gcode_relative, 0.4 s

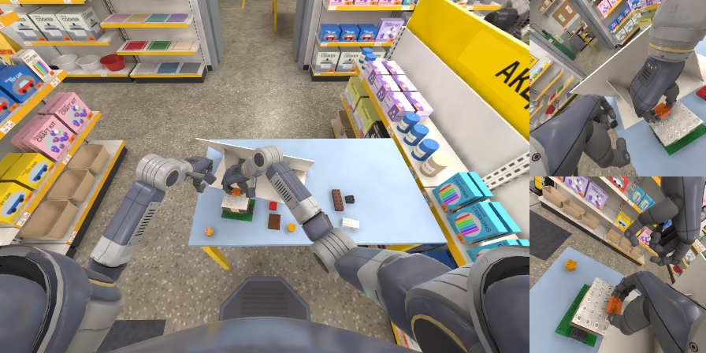R 463 108 880, 0 0 -100, 20 98 0, 25, tips 14 28 124, 24 67 125, 6 69 125, -10 43 56, -22 42 51. L 463 201 953, 1 0 -100, -98 19 -1, 24, tips 17 -20 107, 17 -74 108, 6 -44 74, -9 -41 66, -21 -39 60. Base. Head 0 56. Camera 105 1 1512, 56 0 -83, 0 -100 0

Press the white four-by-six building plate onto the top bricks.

T1 G91 G1 X8.8 Y2.6 Z-5.0 A-0.1 B0.1 C0.6 S10.5
T2 G91 G1 X0.0 Y0.0 Z0.0 A0.0 B0.0 C0.0 S23.6
